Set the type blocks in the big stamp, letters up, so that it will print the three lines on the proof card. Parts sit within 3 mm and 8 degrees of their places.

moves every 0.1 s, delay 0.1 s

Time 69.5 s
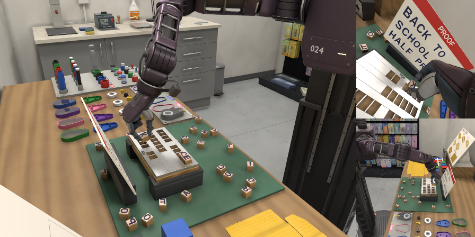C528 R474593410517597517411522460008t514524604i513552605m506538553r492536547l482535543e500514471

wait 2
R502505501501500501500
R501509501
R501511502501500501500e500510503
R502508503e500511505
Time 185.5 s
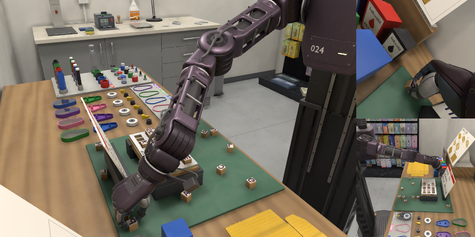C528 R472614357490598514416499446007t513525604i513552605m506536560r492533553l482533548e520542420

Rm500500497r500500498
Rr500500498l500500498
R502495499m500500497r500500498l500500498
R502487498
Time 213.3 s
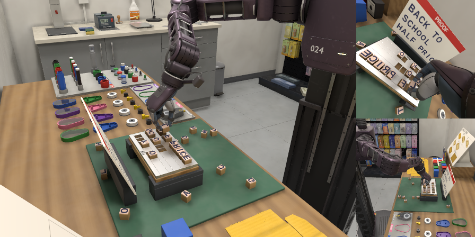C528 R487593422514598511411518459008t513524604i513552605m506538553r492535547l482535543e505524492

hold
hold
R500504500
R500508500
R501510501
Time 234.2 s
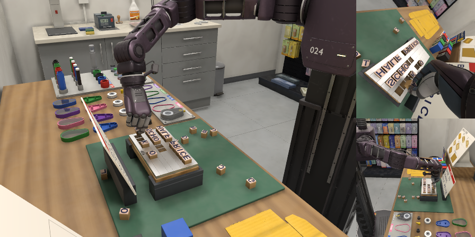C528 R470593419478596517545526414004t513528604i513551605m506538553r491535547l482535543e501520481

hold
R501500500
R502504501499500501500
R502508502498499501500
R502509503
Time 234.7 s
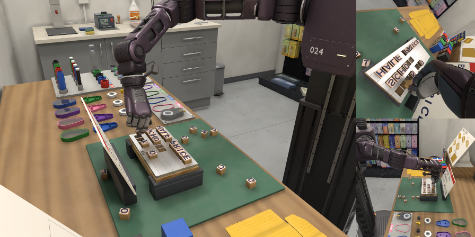C528 R470594419477596516544525414004t513528604i513551605m506538553r491535547l482535543e501521482

R502508503499500501500
R502506501
R502504500
R500502496
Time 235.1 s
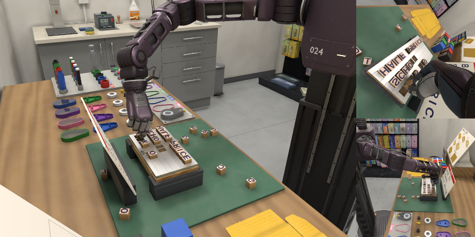C528 R470597420477596515544525414004t513528604i513551605m506538553r491535547l482535543e502523482

R500501495498500500500
R501501498490500502500t502513496i502488496r500501499
R503502504481500505500
R504504508476500506500
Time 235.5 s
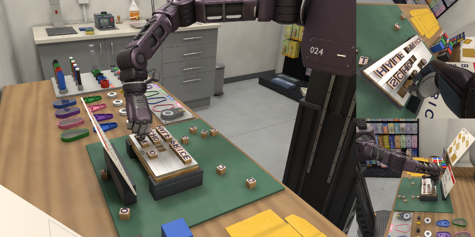C528 R470598419475597507544518412004t513527604i513551605m506538553r491536547l482535543e503525487

R503504508478500506500
R502503506486500504500
R502502502e504502508
R501502500e501500501
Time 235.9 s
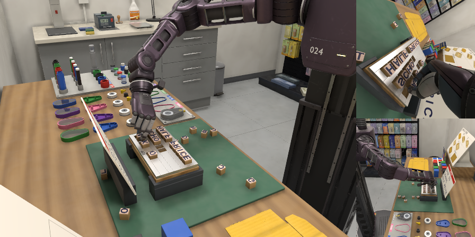C528 R471600421468593483544499410004t513528604i513551605m506538553r491536547l482535542e507529496

Re500500499
hold
hold
Rt501507498i501494498
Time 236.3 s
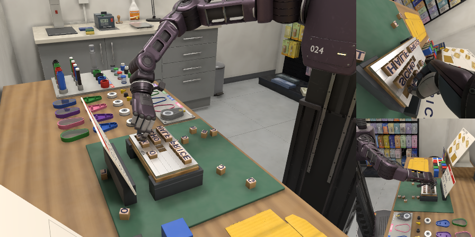C528 R471600421468593483544499410004t513528604i513551605m506538553r491536547l482535542e507529496

Rt500499500i500499500
Rt500498500i500502500
Rt500496500i500504500
Rt500496500i500504500
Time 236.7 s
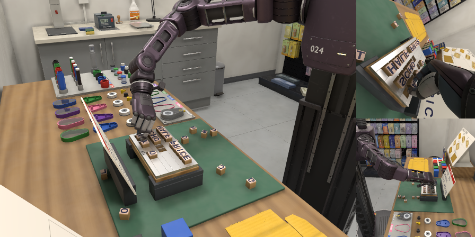C528 R471600421468593483544499410007t513526605i513553605m506538553r491536547l482535542e507529496

Rt500497500
Rm500499504r500499503l500499501
Rm500499506l500499504
Rm500499507r500498506
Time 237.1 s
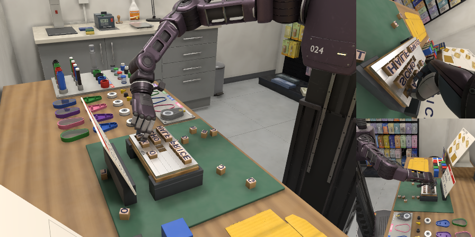C528 R471600421468593483544499410012t513523605i513556605m506537555r491536548l482534543e507529496

Rr500499503l501499506
Rm499500504
Rm499500502r500500502
hold
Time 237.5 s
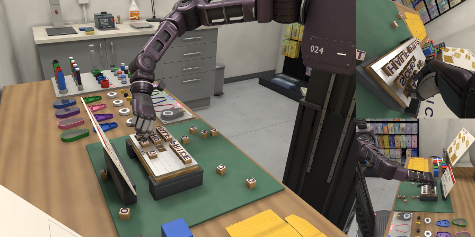C528 R471600421468593483544499410011t513522605i513556605m505536561r492534552l482533549e507529496

R502498500m500500501l500500501
R502491500r500500502
R502484500
R508481500500496500500
R515484501500490500500
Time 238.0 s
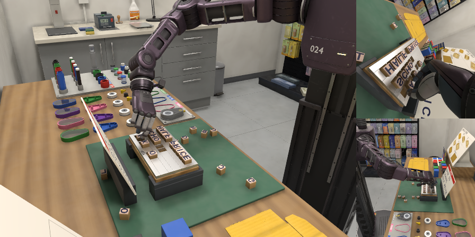C528 R471596421468593483544499410011t513522605i513556605m505536562r492534555l482533550e507527498

R526490502501483500500
R535495502501477499500
R544499502502472499500e500498501
R549501503502468499500
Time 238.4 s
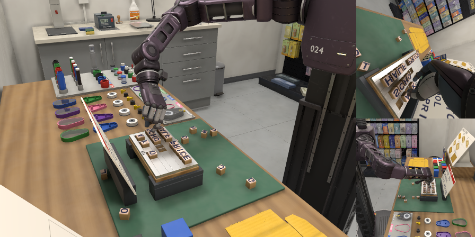C528 R482593422474594477565499424011t513522605i513556605m505536562r492534555l482533550e508526500

R552502503502466499500
R552503503502465499500
R552503503502465499500
R551503502502466500500
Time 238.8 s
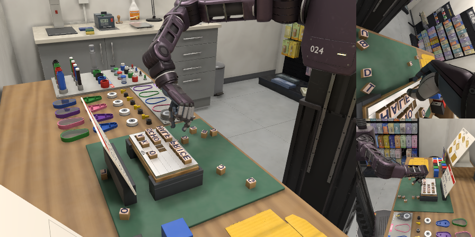C528 R503594422487595470592501461011t513522605i513556605m505536562r492534555l482533550e507527498

R546502501502469500500e494501485
R539502501502473500500e493499482
R531503498502477500500e493501480
R524504495503479500500
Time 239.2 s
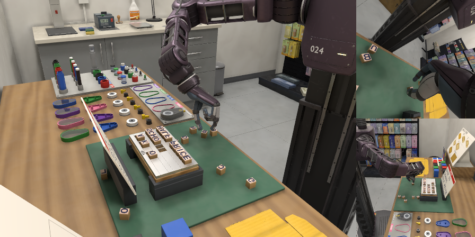C528 R520595423499595470600502502011t513522605i513556605m505536562r492534555l482533550e505527492

R518506490503480500500
R513507485503480500500
R507510479504480501500
R502512474504479501500e494502447
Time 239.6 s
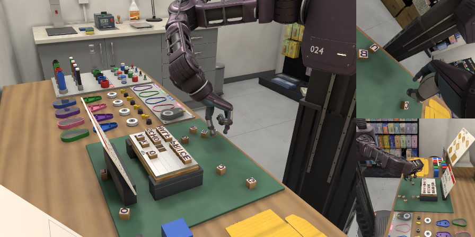C528 R527597419507596474595501530011t513522605i513556605m505536562r492534555l482533550e502530478

R499515468505476502500e497497435
R497516466505475502500e503497429
R497515471504479503500e507498439
R498512480503486502500e508497458
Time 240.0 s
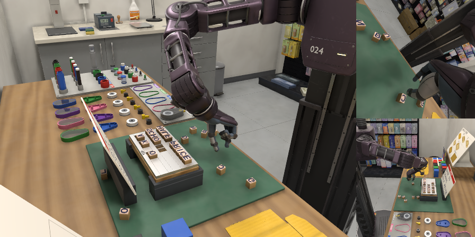C528 R526604407512598484581500559011t513522605i513556605m505536562r492534555l482533550e502529452

R500509490501493502500e505497475
R501506497e502497489
R500503500e500498497
R501501500500500500500
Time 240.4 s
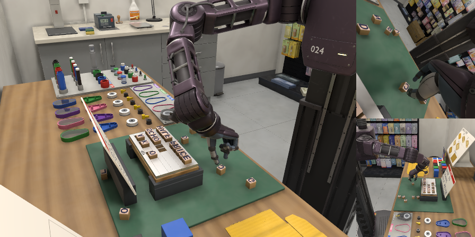C528 R525607403512598487575500566011t513522605i513556605m505536562r492534555l482533550e503528446

hold
hold
hold
R502504499500499500500t500498500i500502500
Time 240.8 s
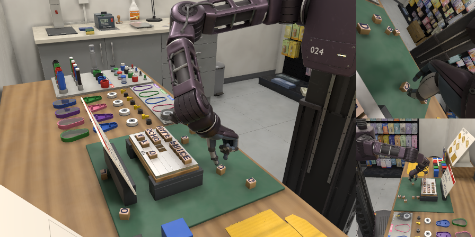C528 R525608403512598487575500566011t513522605i513556605m505536562r492534555l482533550e503528445

R503509499
R503513499500499501500
R502513500
R501510500
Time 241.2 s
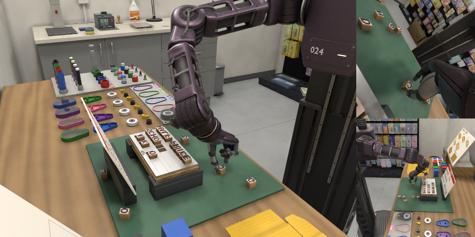C528 R526612403511598487574500567014t513521605i513558605m505536562r492534555l482533550e504531444

R501507500
hold
hold
hold
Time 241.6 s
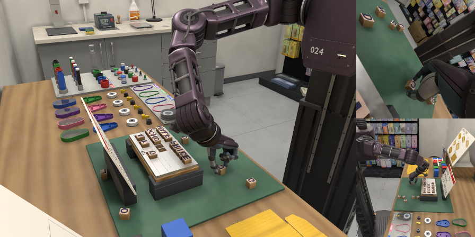C528 R526614403511598487574500567014t513520605i513558605m505536562r492534555l482533550e505533444

Rt500506500i500495500
hold
Ri500494500
hold
Rt500505498i500494498
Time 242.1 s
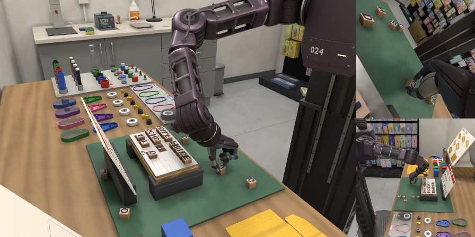C528 R526614403511598487574500567009t513524605i513555606m505536562r492534555l482533550e504532444

Rt501510497i501490497m500500498r500500498l500500498
Rt501514495i502486495m500500497l501500498
Ri502487496r500500498
Rt501514496m500500497r500500498l501500498
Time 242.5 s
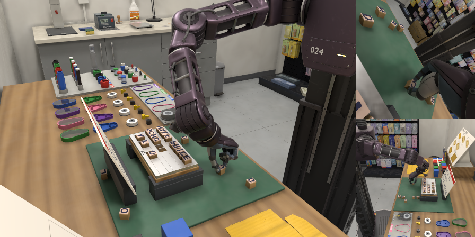C528 R526614403511598487574500567007t513526604i513553605m505536560r492534553l482533548e505532444

Rt501513496m500500497r500500498
R501498500r500500498l500500498
R501491500
R501483500500501500500m500500497r500500498l500500498
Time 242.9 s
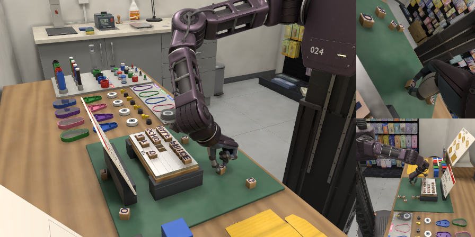C528 R526613403511598487574500567007t513526604i513553605m505536557r492534551l482533546e504532444

R499479500501507500500e496486506
R496479501503514499500
R492480502504522499500m500500498r500501498l500501498
R490482503505528499500
